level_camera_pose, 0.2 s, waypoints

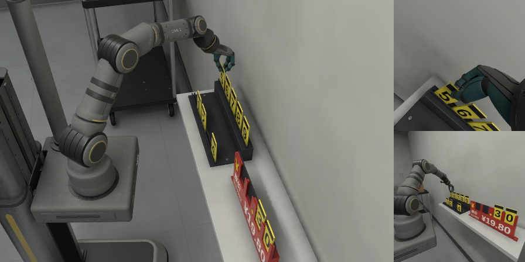R 92 918 1200, 0 100 0, 98 0 22, 0, tips 13 31 105, 18 43 104, 3 43 103. Base. Camera 1057, 0 72 70, 100 0 0
R523729550500600500598500522000t500500500i500500500m500500500 B500500500

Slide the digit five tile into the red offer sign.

R523730550500600500598500522000t500511496i499496498m500496498 B501500500
